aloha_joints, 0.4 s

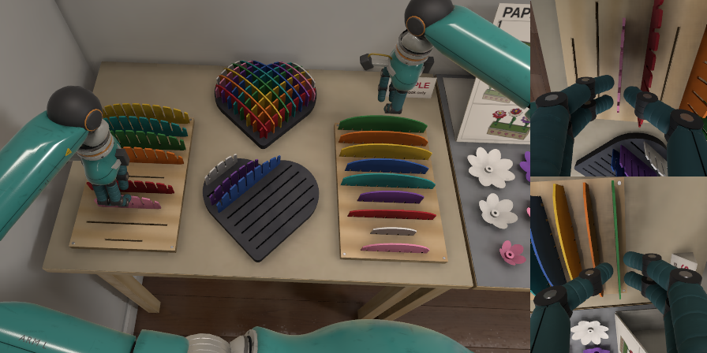R joints 133 35 -88 59 106 -89 46, 626 -26 125, 5 -1 -100, 99 9 5, 10, tips 0 -14 146, 12 13 147, -12 13 147. L joints -38 100 71 109 -76 94 26, 367 476 96, -5 0 -100, 99 9 -5, 9, tips 0 14 145, 12 -13 147, -12 -13 147. Torso joints 354. Base. Camera 58 170 819, 46 5 -89, 12 -99 1
[-0.656, 1.737, 1.247, 1.901, -1.321, 1.638, 0.454, 0.08, 0.000, 0.014, 0.145, 0.012, -0.013, 0.147, -0.012, -0.013, 0.147, 2.314, 0.619, -1.536, 1.030, 1.844, -1.558, 0.811, 0.08, 0.000, -0.014, 0.146, 0.012, 0.013, 0.147, -0.012, 0.013, 0.147, 0.354, 0.000, 0.000, 0.000]

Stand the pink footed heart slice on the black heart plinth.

[-0.669, 1.741, 1.205, 1.910, -1.336, 1.585, 0.454, 0.08, 0.000, 0.014, 0.146, 0.012, -0.013, 0.147, -0.012, -0.013, 0.147, 2.314, 0.619, -1.536, 1.030, 1.844, -1.558, 0.811, 0.08, 0.000, -0.014, 0.146, 0.012, 0.013, 0.146, -0.012, 0.013, 0.146, 0.354, 0.000, 0.000, 0.000]
